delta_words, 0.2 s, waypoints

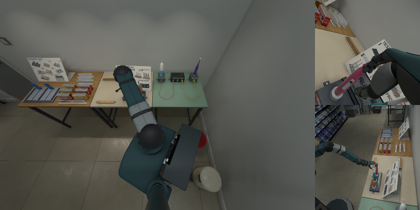R -365 843 766, -9 98 19, -45 -21 87, 42, tips 15 15 124, 22 67 124, 8 78 124. Base. Head -64 57. Camera 1055, 0 84 54, 100 0 0

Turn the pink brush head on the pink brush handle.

R left 3 down 7 away 2 tipaway 1 tipleft 1 open 18t500501500i489512500m515524499 B500500500
